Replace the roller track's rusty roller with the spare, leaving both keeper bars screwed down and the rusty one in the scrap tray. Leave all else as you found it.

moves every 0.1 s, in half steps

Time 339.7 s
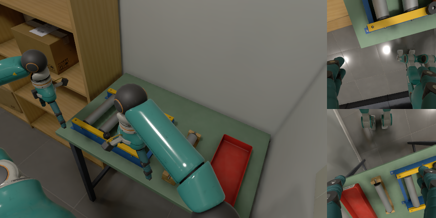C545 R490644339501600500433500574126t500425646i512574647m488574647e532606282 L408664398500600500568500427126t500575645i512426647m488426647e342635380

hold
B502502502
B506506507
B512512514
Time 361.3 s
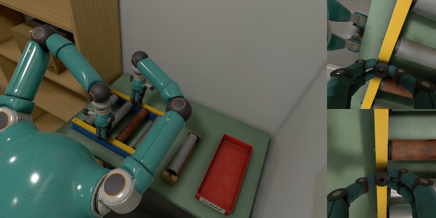C545 R487691450500600500465500406019t500480645i512517646m488516646e525640386 L457691396500600500513500599019t500519645i512484646m488483646e400610440

R501500496500402500500t500506498i500495499m500496499 L500500500502402500500t500494498i500504499m500504499e500490492
R501500496498430500500t500499500i500501500m500501500 L500500500500430500500t500501500i500499500m500499500
R501500498498486499500t500499500i500503500m500503500 L500500500500486500500t500502500i500498500m500498500
R501500498500544498500t500498500i500504500m500504500e500490498 L501500498500546500500t500503500i500497500m500497500e507530521
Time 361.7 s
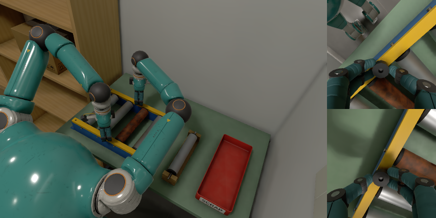C545 R487690450500600500501500400023t500477646i512518646m488517646e525641387 L457690396500600500477500597023t500521645i512482646m488480647e400609439

R501500498500586500500t500498499i500505500m500505500 L501500498500586500500t500504500i500496500m500497500e510550535
R502500500500610500500t500496499i500506500m500507500 L502498501500608500500t500506500i500493500m500494500
R500500500500616500500t500496499i500505500m500506500 L500498500500616500500t500506500
R498498500500618500500t500498500e496486499 L500500498500618500500t500503500i500495500
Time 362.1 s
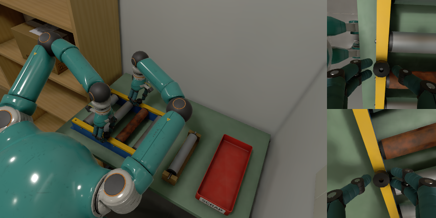C545 R488690449500600500425500434035t500472645i512525646m488524646e526639386 L457690396501600500559499581036t500528645i512476646m488475647e402619445

R500500500498618500500m500503500 L500500500500618500500
R500500500498618500500m500502501e495484497 L500500500500616500500t500499500m500499500e507530513
R500500500500618500500 L500500500500618500500
R500498500500618498500 L500500500500618500500
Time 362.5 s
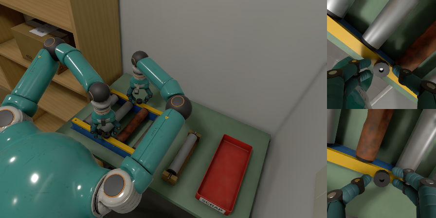C545 R488690449500600500402500517037t500473645i512526646m488527647e525636386 L457690396501600500600499505037t500528645i512474646m488474647e403626448

R500500500500618500500e495486497 L500502500500618500500e509530510
R500500502500618500500 L500500500500618500500
R500500500500618500500e495484497 L500500500500618500500
R500500500500616500500 L500500500500616500500e507522504
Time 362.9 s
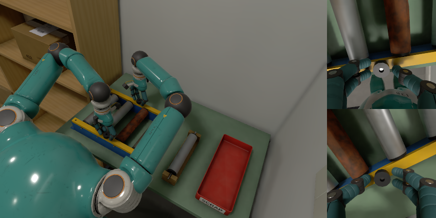C545 R487690449501600500452500588037t500473645i512526646m488527647e524633385 L457690396501600499567499426037t500528645i512474646m488474647e405633451

R500500500500616500500 L500500500500616500500e505514503
R500498500500614500500 L502500500500614500500
R500498500500616500500e493482498 L500500500500616500500e509526504
R500502500500616500500 L500500500500616500500
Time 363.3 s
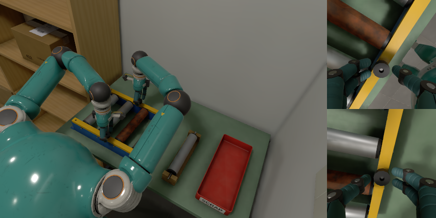C545 R488690449501600500536500593037t500473645i512526646m488527647e522629384 L457690396500600499487499401037t500528645i512474646m488474647e407638452

R500500500500618500500e491480496 L500500500500618500500
R500500500500618500500 L500502500500620500500e511526502
R500498500500618500500 L500500500500618500500
R500500500500618500500e489480496 L500498500500618500500
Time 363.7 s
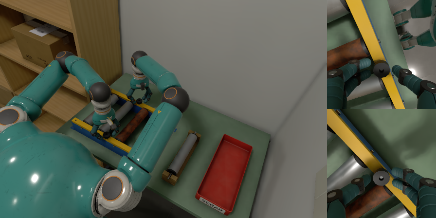C545 R488690449500600500595500530037t500473645i512526646m488527647e520625384 L457690396500600499414500449037t500528645i512474646m488474647e409644452

R500502500500616500500 L502502500500616500500
R498500500500614500500t500502500i500497500m500496499 L500502500500614500500t500497500i500502500m500503500e504504499
R500502500500600500500t500510500i500490500m500489499 L500502500500600502500t500489500i500510500m500510500e500494500
R500500500500580500500t500507499i500495499m500494499 L500500500502580500500t500493498i500505499m500506498
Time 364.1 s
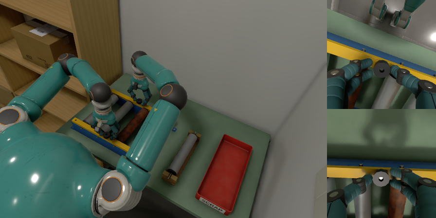C545 R487691449500600500588500453026t500477645i512521646m488521646e518621383 L457691396499600500403499525027t500522646i512478646m488479647e410647452

R500502500500546500500t500501500i500499500m500499500 L500502498500546500500t500499500i500501500m500502500
Rt500498500i500496500m500496500 L502502500500516500500i500504500m500504500
R502500500500502500500t500514495i500489497m500490497 L502500501i500503501m500503501
Rt500528488i500479492m500480492 Lm500504500
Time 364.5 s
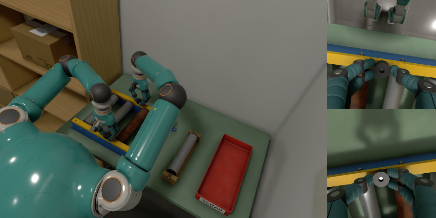C545 R487691449500600500581500442020t500479645i512517646m488516645e517621383 L457691396500600500408500538024t500523645i512481646m488482647e411648452

Rt500536480i500475487m500475488 Lt500494498i500503499m500504499
Rt500533482i500476489m500478490 Lt500480493i500513495m500514495
R502498500500486500500t500531483 L500500498500486500500t500469485i500523490m500523490
R502498500500458500500t500530484i500477490m500479491e502500500 L500500498500458500500t500470484i500523489m500523489e494484499
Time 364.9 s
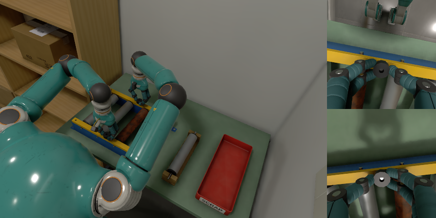C545 R487691450500600500586500449017t500481644i512516645m488515645e517621383 L457691396500600500405500530018t500519645i512484646m488485646e411648452

R501498498500428500500t500529485i500478490 L501500498500428500500t500471485i500522490
R501498498500402500500 L501498498500404500500t500474488i500520492m500521491
R502498500500388500500i500478491m500480492e513520503 L502498500500388500500t500475488i500519492m500520491e487470499
R502498500500384500500 L502498500500382498500t500475489i500519493m500519492
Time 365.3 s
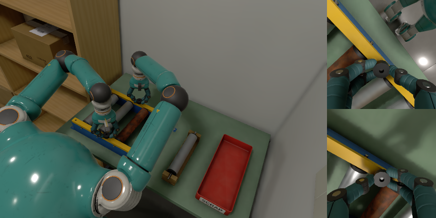C545 R487691450501600500598499521017t500481644i512516645m488516645e519624384 L457691396500600500409500458018t500519644i512484646m488485646e409643452

R502498500500382500500t500528486i500479491e513518501 L502498500500382498500t500476489i500518493
R502500500500382502500 L502500500500382500500m500518492
R502500500500382502500t500527487m500481492e511516502 L502500500500380500500t500477490i500517493e490468494
R502500500500382500500t500526487i500480491 L502498500500382500500m500517493
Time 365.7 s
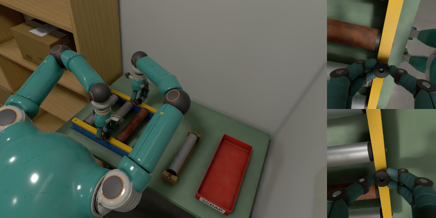C545 R487691449500600500545500589018t500481644i512516646m488516645e522628384 L457691396500600500477500403018t500519645i512484646m488485646e406636451

R502500500500382500500 L502498500500382498500t500478490
R502500500500384500500e507516502 L502500500500382498500e487466491
R502500500500382500500 L502500500500382500500
R500500500500380500500e503512503 L500500500500382500500
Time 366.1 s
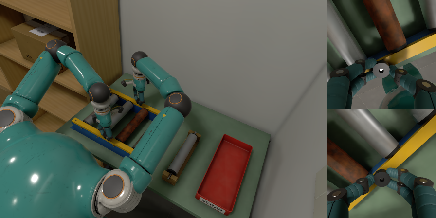C545 R488691450500600500459500591018t500481644i512517646m488516645e524632385 L457691396501600500561499421018t500519645i512483646m488485646e404629449

R500500500498382500500 L500500502500382500500
R500500498500382500500 L500500502500382500500e491466488
R500500498500382500500 L500500502500382500500
R500500498500382500500e503514503 L500500502500382500500
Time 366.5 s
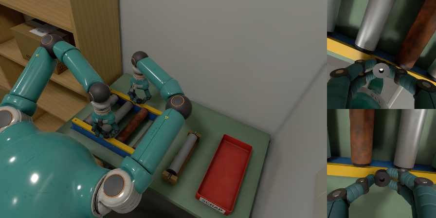C545 R488691450500600500403500525018t500481644i512516646m488516645e525635386 L457691396501600500600499498018t500519645i512484646m488485646e402622447

R500500498498384500500 L500500502500382500500
R500500498500384500500e500510502 L500500500502382500500e495460479
R499500496500380500500 L499500502502382500500
R499500496500380500500 L498500500500382500500
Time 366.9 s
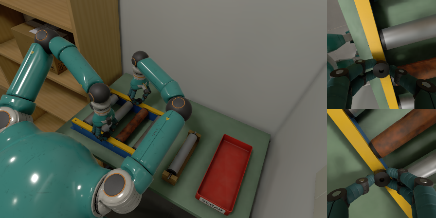C545 R488691450500600500420500441018t500481644i512516645m488516645e525638386 L457691396501600501565499576018t500519645i512484646m488485646e401615443

R499500496500382500500e500508502 L498500500500380500500t500479491i500516494e494466477
R501500496500382500500 L498500500500380500500
R501500496500390500500t500515494i500489496m500489496 L498500500500392500500t500488496i500509497m500510497
R501500496500408498500t500502500i500499500m500499500e502504500 L500500500500408502500t500499500i500501500m500501500e501492496
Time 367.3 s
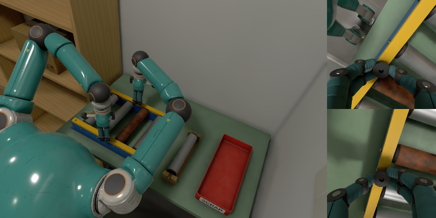C545 R487691450500600500490500400019t500480644i512516645m488516645e525641387 L457690396501600501487500599019t500520645i512483646m488484646e400608438

R501500496500450498500t500499500i500501500m500501500 L500500500500450502500t500501500i500499500m500499500
R501500498500512500500t500499499i500503500m500503500 L498500500500512500500t500502500i500498500m500498500e502522516
R501500498500564500500t500498499i500504500m500504500 L500500500500564500500t500503499i500497499m500497499e505542530
R500500500500596500500t500496499i500507500m500508500 L500500500500598500500t500506500i500493500m500491500
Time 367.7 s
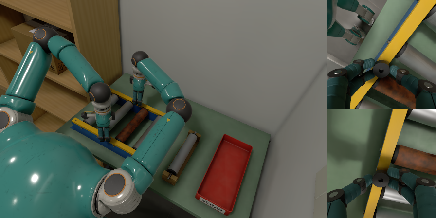C545 R488690449500600500472500404026t500476645i512520646m488519646e526640386 L457690396500600501506499600026t500523645i512480646m488481646e401613441

R500500500500612500500t500495501i500507501m500508501 L498500500500612500500t500506500m500490500
R500500500498616500500t500496501e497484497 L500500500500616500500t500503500
R500500500498618500500t500499501 L500500500500618500500t500501500m500497500
R500498500500618498500i500502500 L500500500500618500500
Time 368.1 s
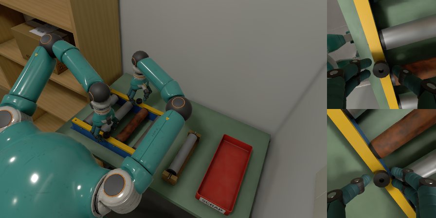C545 R488690449500600500408500461036t500472645i512525647m488526646e525638386 L457690396501600500581499559037t500527645i512475646m488473646e402621446

R500500500500618498500e498488499 L500500498500618500500i500499500m500501500e505530513
R498500500500618500500 L500500498500618500500
R500500500500618500500e497486497 L500500500500618500500
R500500500500618500500 L500500500500618500500
